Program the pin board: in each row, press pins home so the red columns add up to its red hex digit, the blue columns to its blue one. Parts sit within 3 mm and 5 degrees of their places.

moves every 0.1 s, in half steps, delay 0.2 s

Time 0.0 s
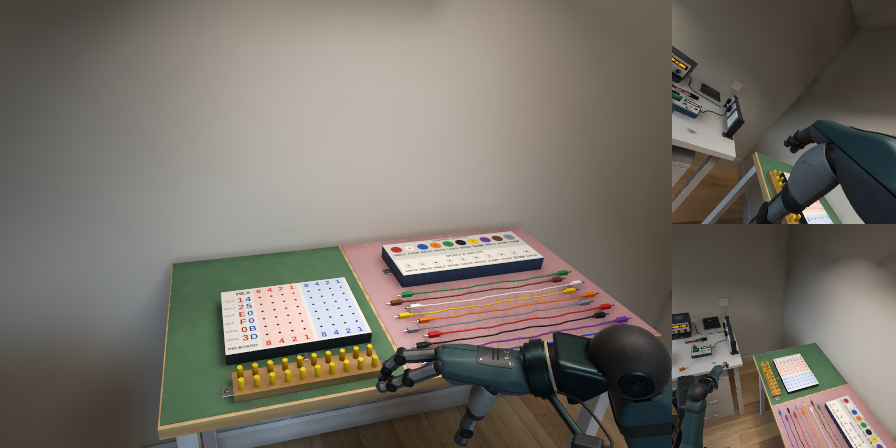C526 R532616356453588512417452529096t515488623i521606624m504606625e617665334

hold
R500498500
R500494500e500494500
R500486500e501486499
R500480500e503478500
R500474500e501474499
R500468500e501468499
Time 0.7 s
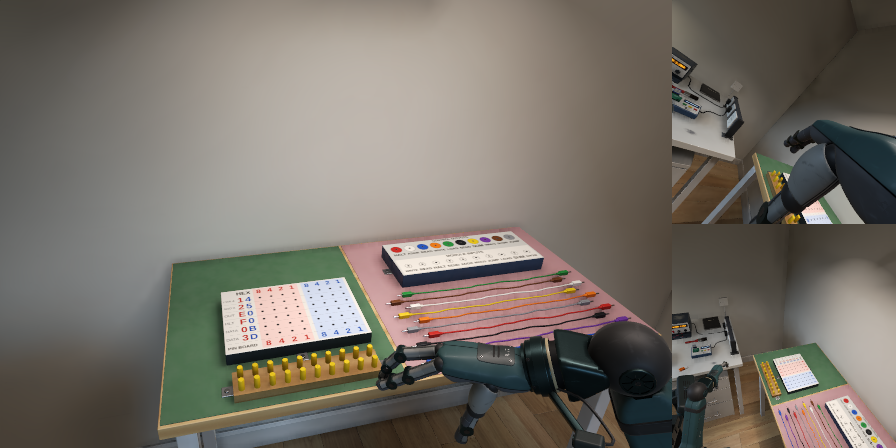C526 R532613356453588512417452529096t515488623i521606624m504606625e617662334

R500462500e501462499
R500458500e499458501
R500452500e490458504
R500448500e483456505
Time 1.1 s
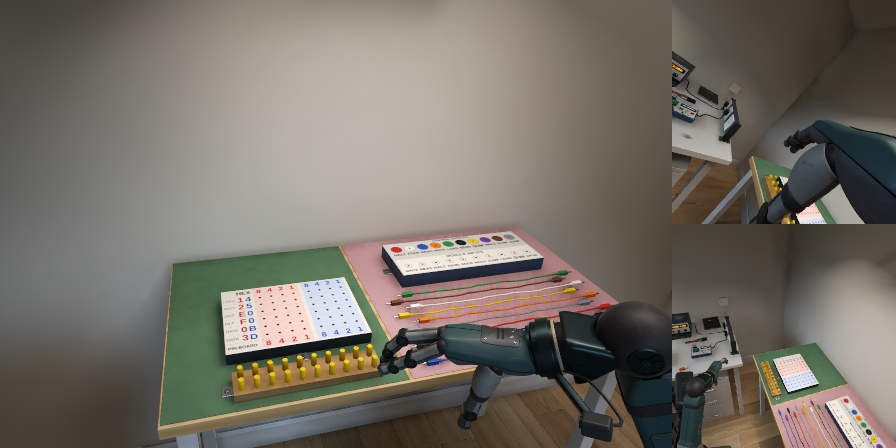C526 R532606356453588512417452529096t515488623i521606624m504606625e617654335

R500452500e490458504
R500458500e501460499
R500460500e501460499
R500462500e504460499
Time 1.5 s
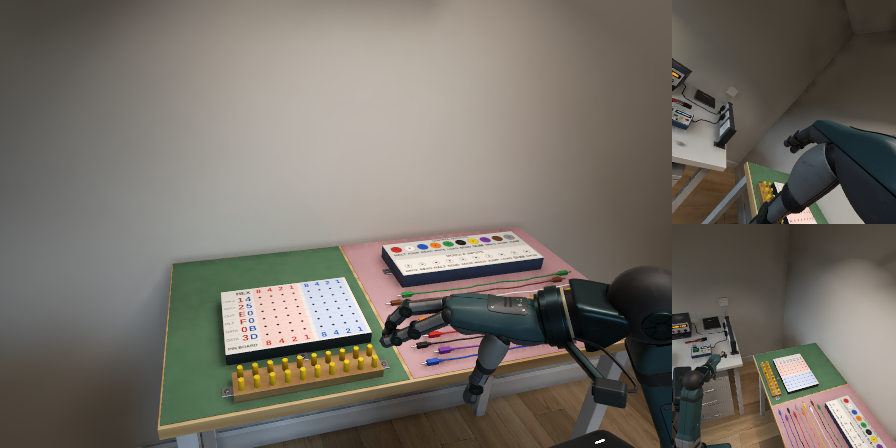C526 R532596356453588512417452529096t515488623i521606624m504606625e614647335

R500460500e504460499
R500458500e501458499
R500458500e500458500
R500456500e497458500
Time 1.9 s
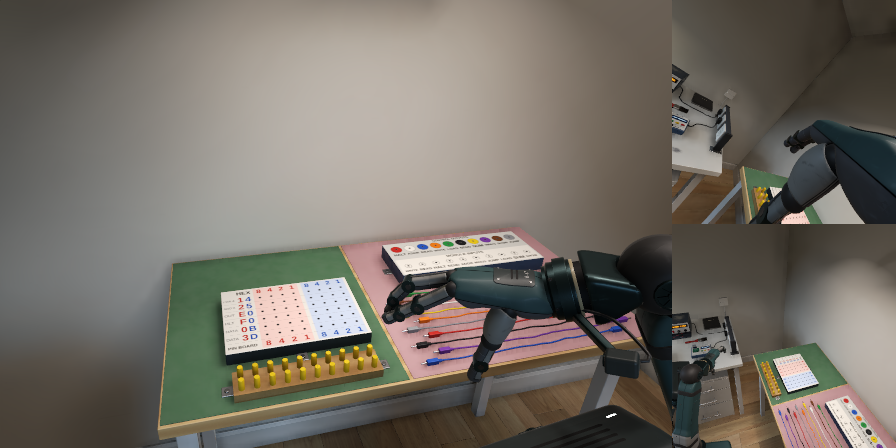C526 R532587356453588512417452529096t515488623i521606624m504606625e615637335

R500458500e501458499
R500458500e501458499
R503460500e504460499
R500458500e499460501
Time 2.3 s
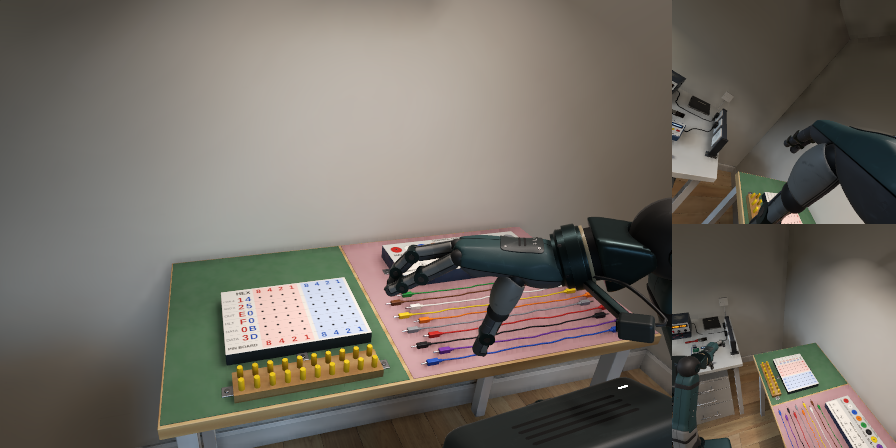C526 R532578356454588512417452529096t515488623i521606624m504606625e615628335

R500458500e497460500
R500460500e500460500
R500460500e501460499
R500460500e504460499
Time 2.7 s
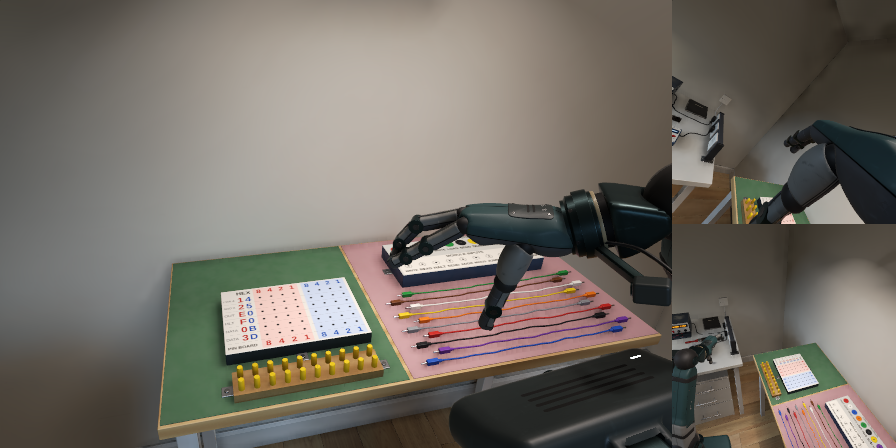C526 R532568356454588512417452529096t515488623i521606624m504606625e615617335

R500458500e500458500
R500458500e500458500
R500458500e499458501
R500460500e501460499
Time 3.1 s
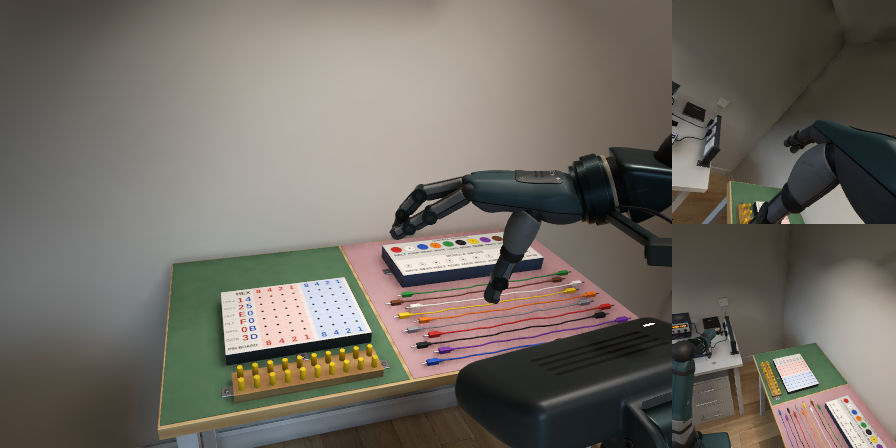C526 R532559356453588512417452529096t515488623i521606624m504606625e615610335

R500462500e504460499
R500460500e500460500
R500460500e500460500
R500460500e500460500
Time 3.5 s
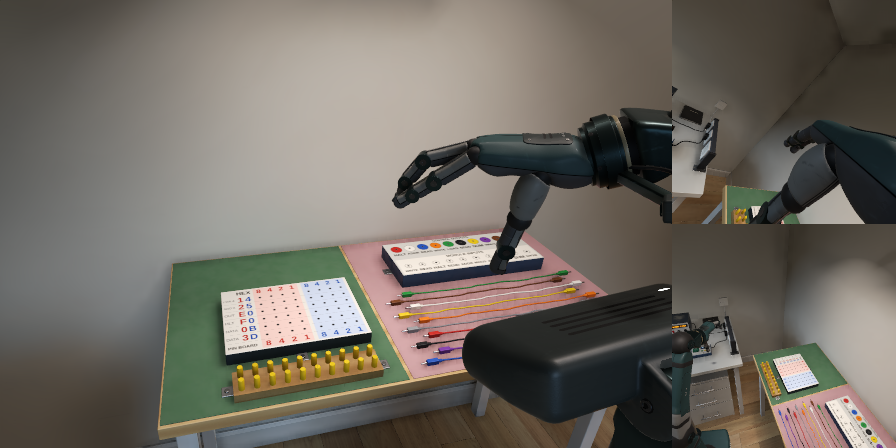C526 R532551356454588512417452529096t515488623i521606624m504606625e615601335

R500458500e499460501
R500458500e500460500
R500460500e503460500
R503460500e500460500
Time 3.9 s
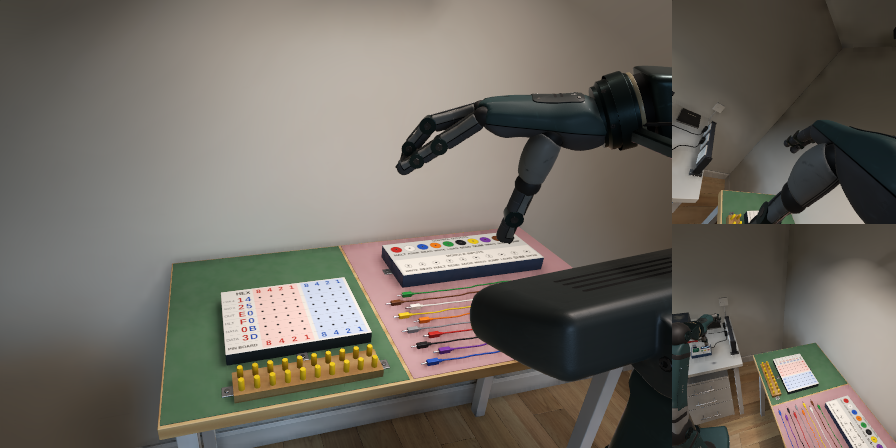C526 R532540356453588512417452529096t515488623i521606624m504606625e614590335

R500460500e500460500
R499462501e503460500
R500460500e501460499
R501458499e500460500
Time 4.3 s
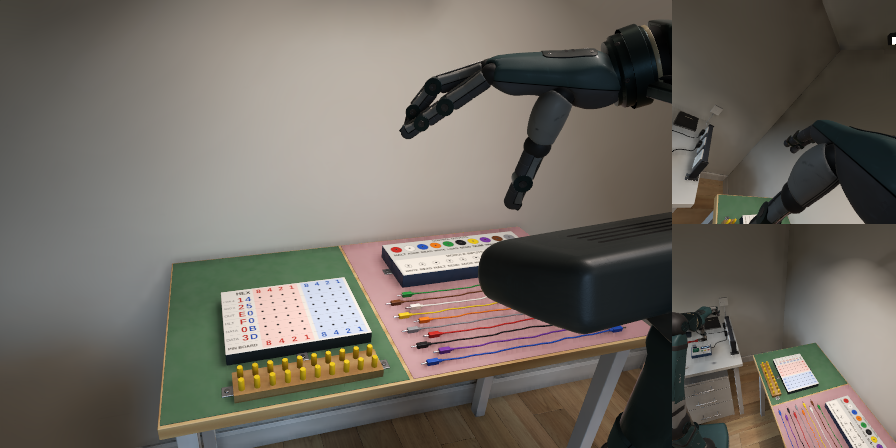C526 R532533356453588512417452529096t515488623i521606624m504606625e615583335

R500460500e501460499
R500462500e504460499
R500464500e509460498
R500468500e517462495
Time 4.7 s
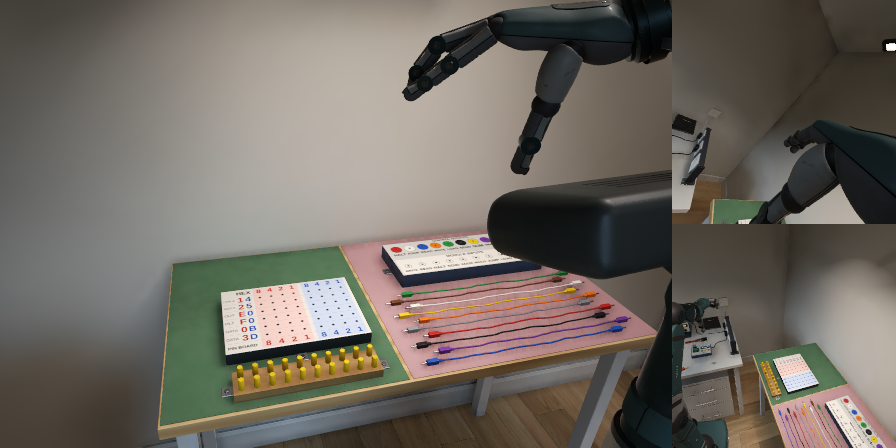C526 R532523356454588512417452529096t515488623i521606624m504606625e615572335

R503476500e513470496
R501482501e504482499
R500488500e499490501
hold
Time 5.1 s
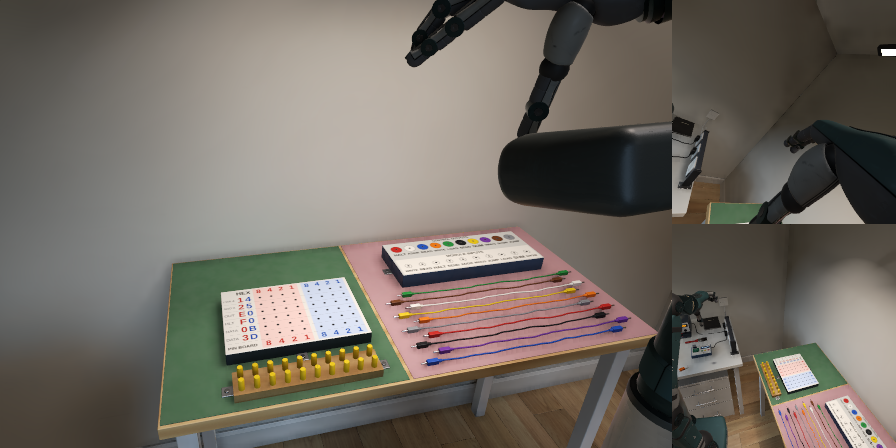C526 R533517356454588512417452529096t515488623i521606624m504606625e618565334

hold
hold
hold
R500494500
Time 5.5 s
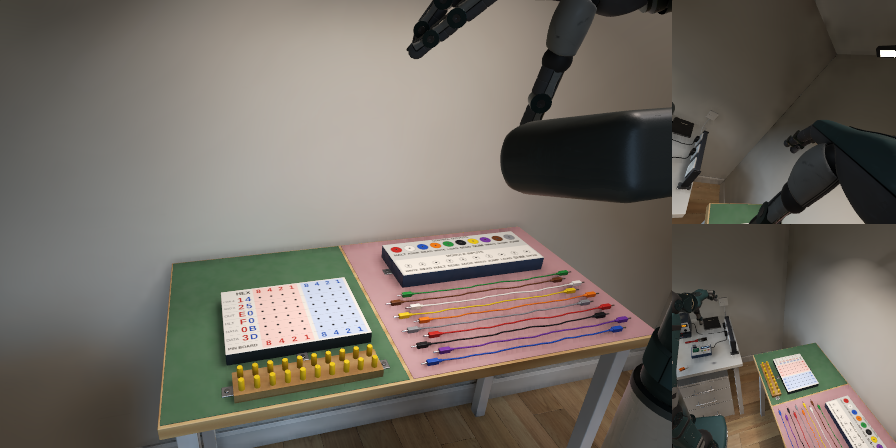C526 R532516356453588512417452529096t515488623i521606624m504606625e617565334

R500482500e499482501
R499468501e503466500
R500454500e496456501
R500446500e483454505
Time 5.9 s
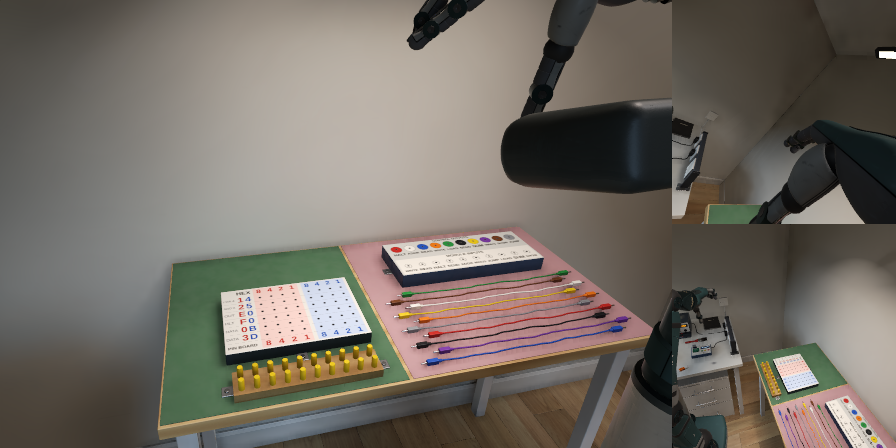C526 R532512356453588512417452529096t515488623i521606624m504606625e617561334

R499452501e489456502
R500458500e499458501
R503458500e501460499
R500466500e511462498
